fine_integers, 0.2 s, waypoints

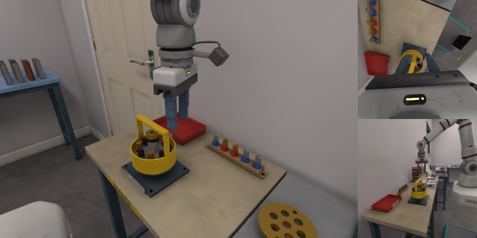R 439 144 1031, 0 -1 -100, -86 -51 0, 46. Base. Camera 227 -193 1243, 47 74 -47, 84 -54 -1
43856,14393,103097,27287,-15470,60,4635,0,0,0

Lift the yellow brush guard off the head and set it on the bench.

43011,20093,101279,25617,-18307,45,4635,28,0,0
